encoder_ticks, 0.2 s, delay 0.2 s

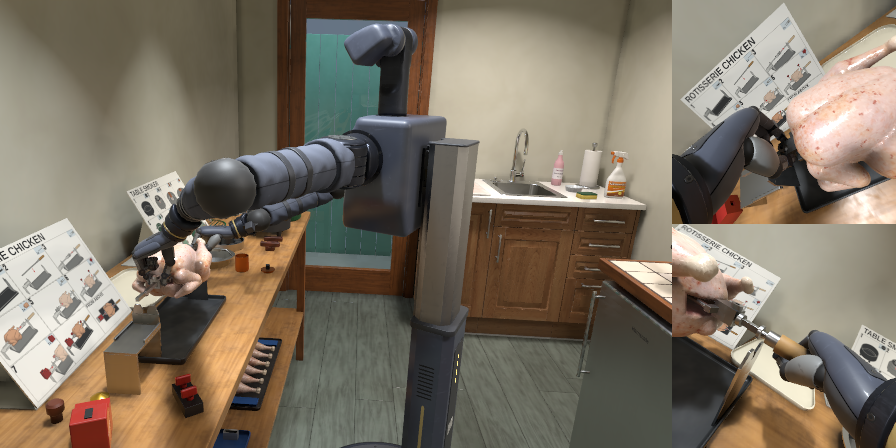R joints 59 15 -91 79 -8 -23 88, 604 129 113, 30 46 -83, 71 47 52, 0, tips 39 75 92, 20 37 70, 6 36 68, -9 33 62, -21 32 59. L joints 93 89 -114 126 38 -58 83, 450 403 174, 5 -6 -100, -90 -43 -2, 7, tips 14 -31 124, 15 -61 125, 7 -45 63, -10 -43 56, -22 -42 51. Torso joints 817. Base. Camera -395 1115 613, 45 -85 -27, -88 -48 4
2724,2223,1012,2950,1957,1786,3055,0,39,75,92,20,37,70,6,36,68,-9,33,62,-21,32,59,3111,3056,747,3484,2483,1387,2990,7,14,-31,124,15,-61,125,7,-45,63,-10,-43,56,-22,-42,51,817,0,0,2048

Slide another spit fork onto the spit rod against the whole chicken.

2689,2228,1046,2938,1933,1829,3094,0,37,86,80,22,39,65,6,39,64,-9,36,58,-19,35,56,3090,3047,729,3474,2444,1413,3029,0,21,-69,106,23,-24,104,7,-44,64,-10,-43,56,-21,-41,51,819,0,0,2048
